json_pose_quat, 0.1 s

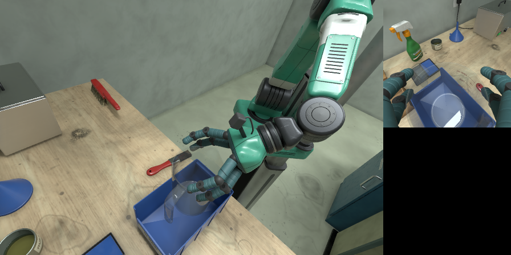R 399 418 1168, 81 9 -58, 10 -99 0, 103, tips 18 -59 147, 18 60 146, -18 63 146, -18 -63 146. Camera 458 662 1516, -11 -72 -69, -99 0 15
{"arm": {"position": [0.399, 0.418, 1.168], "rotation": [0.024, -0.886, -0.046, -0.460], "gripper": 0.103, "thumb": [0.018, -0.059, 0.147], "index": [0.018, 0.060, 0.146], "middle": [-0.018, 0.063, 0.146], "ring": [-0.018, -0.063, 0.146]}}

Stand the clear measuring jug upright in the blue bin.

{"arm": {"position": [0.399, 0.418, 1.128], "rotation": [0.023, -0.887, -0.044, -0.460], "middle": [-0.018, 0.028, 0.146], "ring": [-0.018, -0.029, 0.147]}}
